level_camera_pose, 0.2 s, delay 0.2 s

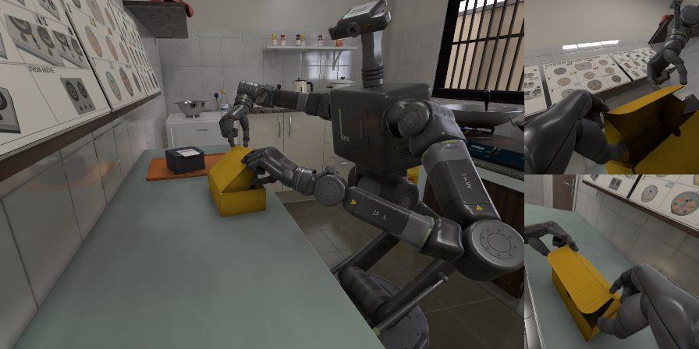R -77 203 901, 13 92 -37, -62 -21 -75, 28, tips 15 17 125, 15 77 125, 7 44 74, -10 40 66, -21 39 60. L -33 234 714, -77 43 47, 42 90 -14, 28, tips 15 -17 125, 15 -76 126, 6 -43 74, -10 -41 66, -22 -39 60. Base. Camera 1169, 0 33 95, 100 1 0
R481551475513592463438479425028t500500500i500500500m500500500r500500500l500500500 L492558428423543547542590486028t500500500i500500500m500500500r500500500l500500500 B500500500

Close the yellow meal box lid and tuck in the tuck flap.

R481548474530593477428506431028r500500501l500500499 L492558428423543547542590486027t500500499i500501499m499500499r500500499l501500499
